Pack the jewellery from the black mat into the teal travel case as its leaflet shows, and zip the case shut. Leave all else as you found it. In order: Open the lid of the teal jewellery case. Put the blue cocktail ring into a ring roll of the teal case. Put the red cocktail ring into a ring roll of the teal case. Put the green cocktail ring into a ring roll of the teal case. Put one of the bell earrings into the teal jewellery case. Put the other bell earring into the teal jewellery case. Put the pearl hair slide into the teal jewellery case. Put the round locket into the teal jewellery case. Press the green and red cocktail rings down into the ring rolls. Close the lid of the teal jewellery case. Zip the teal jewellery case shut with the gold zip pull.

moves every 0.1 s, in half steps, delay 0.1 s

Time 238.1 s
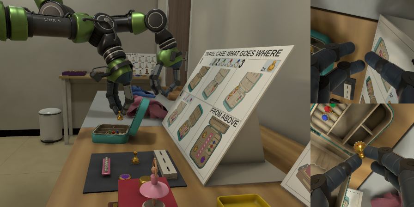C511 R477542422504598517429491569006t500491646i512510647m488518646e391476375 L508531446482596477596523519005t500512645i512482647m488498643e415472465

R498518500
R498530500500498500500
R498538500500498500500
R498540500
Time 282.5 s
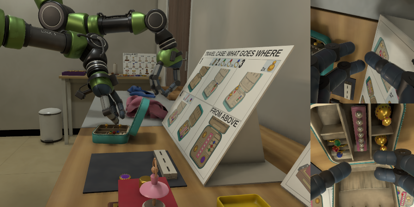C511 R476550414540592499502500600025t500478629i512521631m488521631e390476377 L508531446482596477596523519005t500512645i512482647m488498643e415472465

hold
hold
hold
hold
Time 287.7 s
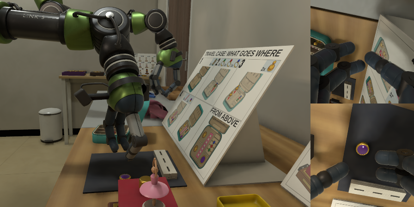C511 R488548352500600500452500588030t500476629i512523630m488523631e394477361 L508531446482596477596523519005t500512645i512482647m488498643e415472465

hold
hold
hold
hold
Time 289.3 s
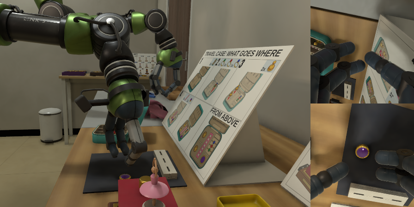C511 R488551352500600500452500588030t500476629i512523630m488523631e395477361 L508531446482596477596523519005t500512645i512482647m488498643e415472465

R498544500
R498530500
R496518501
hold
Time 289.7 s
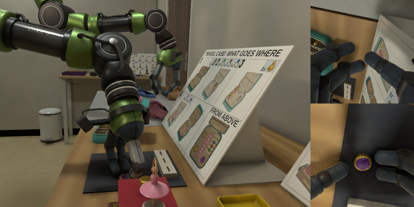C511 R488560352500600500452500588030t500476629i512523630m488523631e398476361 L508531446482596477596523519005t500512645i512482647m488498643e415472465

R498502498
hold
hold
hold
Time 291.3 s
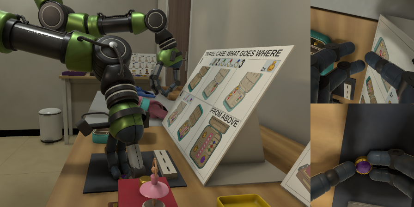C511 R488561351500600500452500588014t500484630i512514631m488515631e398476361 L508531446482596477596523519005t500512645i512482647m488498643e415472465

Rt500507497i500498498
hold
hold
Rt500506497i500496498m500495498
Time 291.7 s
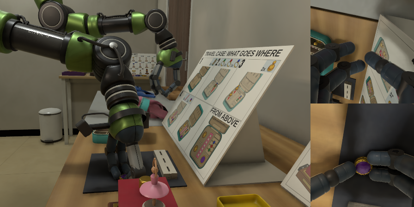C511 R488561351500600500452500588013t500484629i512514630m488515631e398476361 L508531446482596477596523519005t500512645i512482647m488498643e415472465

Ri500495498m500494498
R498502500t500507496m500493497
hold
R498500500t500506497
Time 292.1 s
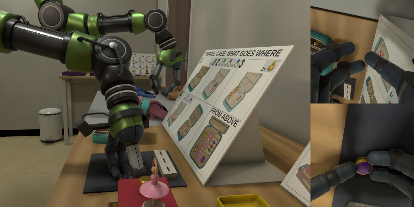C511 R488561352500600500452500588013t500485628i512514630m488515631e398476361 L508531446482596477596523519005t500512645i512482647m488498643e415472465

hold
hold
hold
R498502500
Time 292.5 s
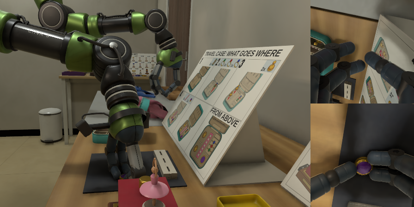C511 R488561352500600500452500588013t500485628i512514630m488515631e398476361 L508531446482596477596523519005t500512645i512482647m488498643e415472465

hold
R498500500
hold
hold
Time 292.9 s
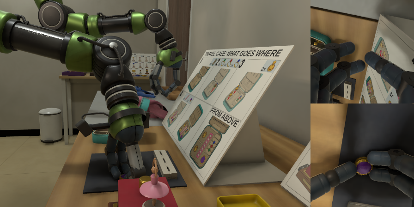C511 R488561352500600500452500588013t500485628i512514630m488515631e398476361 L508531446482596477596523519005t500512645i512482647m488498643e415472465

hold
hold
R498502500
Rt500505498i500494497
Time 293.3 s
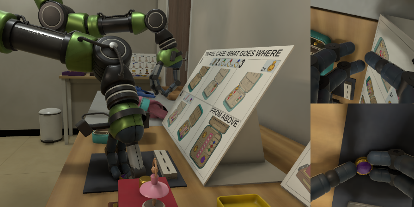C511 R488561352500600500452500588013t500485628i512514630m488515631e398476361 L508531446482596477596523519005t500512645i512482647m488498643e415472465

hold
hold
hold
hold
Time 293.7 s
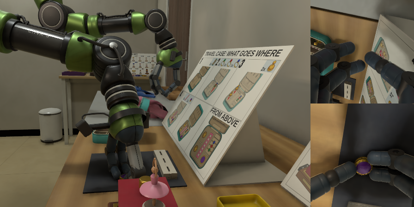C511 R488561352500600500452500588013t500485628i512514630m488515631e398476361 L508531446482596477596523519005t500512645i512482647m488498643e415472465

R498498500
R498494500
R498478500
R498460500
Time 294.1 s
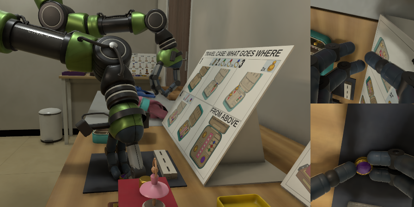C511 R488561352500600500452500588013t500485628i512514630m488515631e397476361 L508531446482596477596523519005t500512645i512482647m488498643e415472465

R495436505
R492424513
R482426535
R473440556
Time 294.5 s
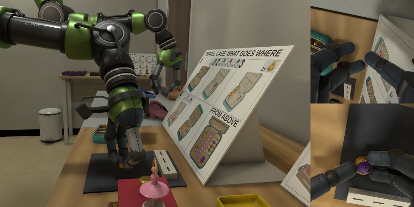C511 R487550353501600500452500588013t500485628i512514630m488515631e393477362 L508531446482596477596523519005t500512645i512482647m488498643e415472466

R460464582
R455480601
R448494612500500502500
R447496614
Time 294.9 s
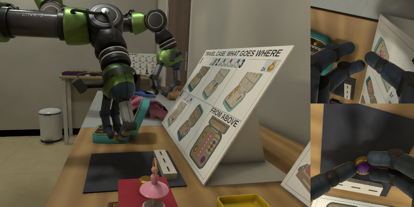C511 R481544367501600500452501588013t500485628i512514630m488515631e388478364 L508531446482596477596523519005t500512645i512482647m488498643e415472465

R445500616
R445500616
R447500616
R448500612
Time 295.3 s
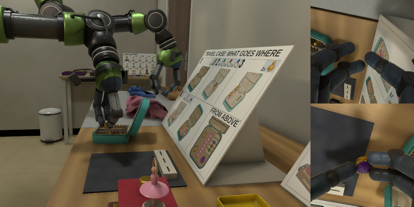C511 R472544387500600499452501588013t500485628i512514630m488515631e385478367 L508531446482596477596523519005t500512645i512482647m488498643e415472465

R455504599
R462506580
R473510554
R484508532
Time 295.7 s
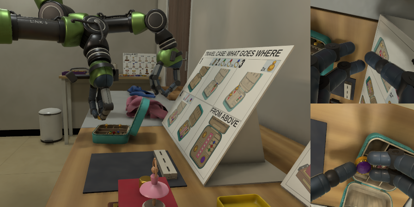C511 R465545404500600499452501588013t500485628i512514630m488515631e386478371 L508531446482596477596523519005t500512645i512482647m488498643e415472465

R492506515
hold
hold
hold
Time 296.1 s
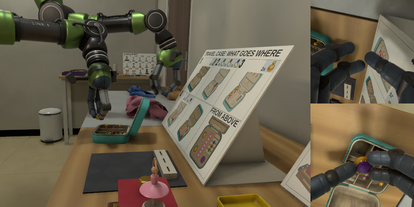C511 R464546407500600500452500588013t500485628i512514630m488515631e386478372 L508531446482596477596523519005t500512645i512482647m488498643e415472465

hold
hold
Rt500505499m500493496
hold
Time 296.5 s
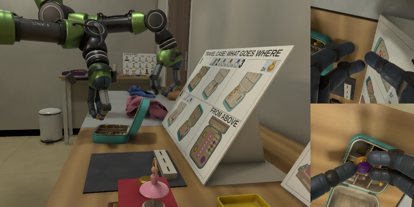C511 R464546407500600500452500588013t500485628i512514630m488515631e386478372 L508531446482596477596523519005t500512645i512482647m488498643e415472465

hold
hold
hold
hold
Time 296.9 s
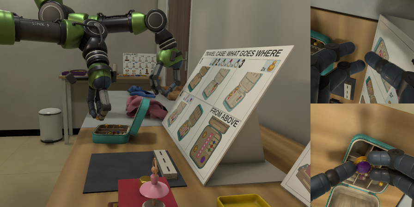C511 R464546407500600500452500588013t500484629i512514630m488515631e386478372 L508531446482596477596523519005t500512645i512482647m488498643e415472465

hold
hold
hold
hold
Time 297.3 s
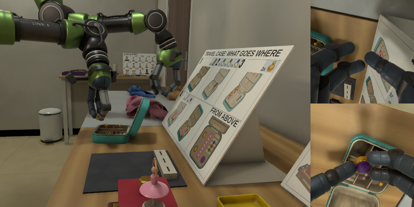C511 R464546407500600500452500588013t500484629i512514630m488515631e386478372 L508531446482596477596523519005t500512645i512482647m488498643e415472465

R498510498500498500500
R499522496
R499536494500498500500
R499542496
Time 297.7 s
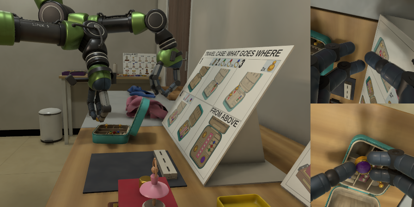C511 R464547407500600500451500587013t500484629i512514630m488515631e386478372 L508531446482596477596523519005t500512645i512482647m488498643e415472465

R497536496
R498524498
hold
hold
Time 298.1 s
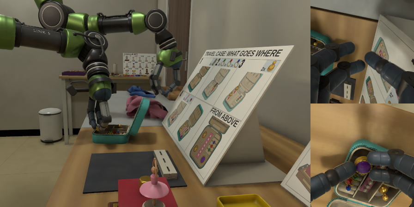C511 R464554406499600500451500587013t500484629i512514630m488515631e387477372 L508531446482596477596523519005t500512645i512482647m488498643e415472465

hold
hold
hold
hold
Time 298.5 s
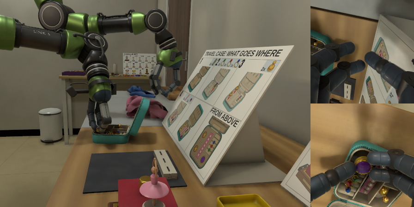C511 R464554406500600500451500587013t500484629i512514630m488515631e387477372 L508531446482596477596523519005t500512645i512482647m488498643e415472465

Rt500503498i500496498m500496497
Rt500501500i500499500m500499500
Rt500499500i500501500m500501500
Rt500497500i500503500m500503500
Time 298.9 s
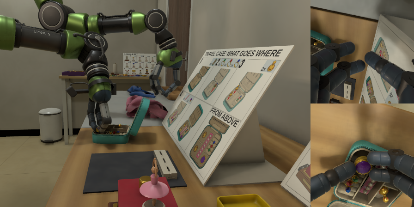C511 R464554406499600500451500587013t500484629i512514630m488515631e387477372 L508531446482596477596523519005t500512645i512482647m488498643e415472465

Rt500496500i500504500m500504500
Rt500494500i500506500m500506500
Ri500505500
hold
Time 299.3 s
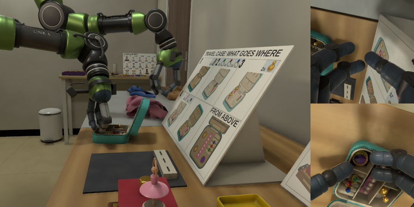C511 R464554406500600500451500587021t500480630i512518631m488519631e387477372 L508531446482596477596523519005t500512645i512482647m488498643e415472465

hold
hold
hold
R498496500
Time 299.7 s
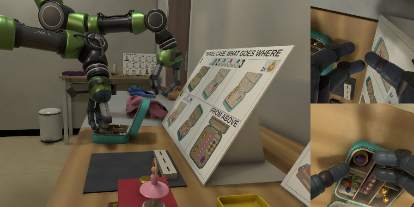C511 R464554406499600500451500587027t500477630i512521631m488522631e387477372 L508531446482596477596523519005t500512645i512482647m488498643e415472465

R498490500
R498480498
R498476498
R498482498
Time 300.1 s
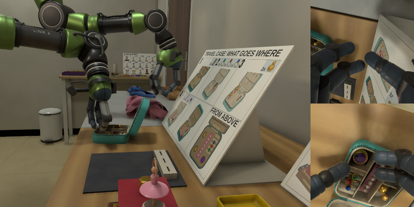C511 R464553406500600500451500587027t500477630i512521631m488522631e387478372 L508531446482596477596523519005t500512645i512482647m488498643e415472465

hold
hold
hold
hold
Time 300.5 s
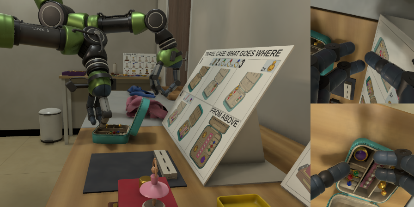C511 R464551406499600500451500587027t500477630i512521631m488522631e387478372 L508531446482596477596523519005t500512645i512482647m488498643e415472465

hold
hold
hold
hold
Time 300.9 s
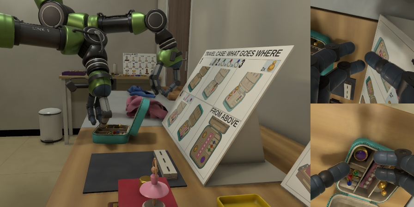C511 R464551406499600500451500587027t500477630i512521631m488522631e387478372 L508531446482596477596523519005t500512645i512482647m488498643e415472465

hold
hold
hold
hold
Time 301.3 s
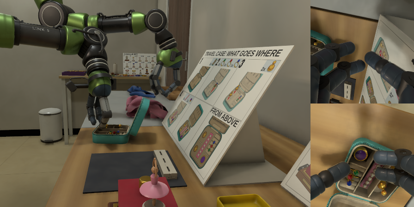C511 R464551406499600500451500587027t500477630i512521631m488522631e387478372 L508531446482596477596523519005t500512645i512482647m488498643e415472465

hold
R502498498502504500500t500502500i500499500m500498500
R508500497502508500500t500502499m500498499
R515500494506516499500t500501500i500499500m500499500
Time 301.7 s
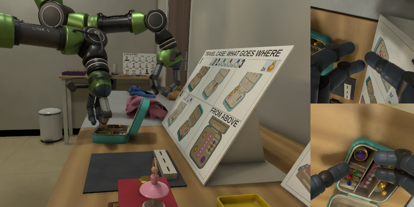C511 R464551406500600500451500587027t500477630i512521631m488522631e387478372 L508531446482596477596523519005t500512645i512482647m488498643e415472465

R521502491508522501500t500501500i500499500m500499500
R523502491508524501500
R521504491508524501500
R513504494506518499500
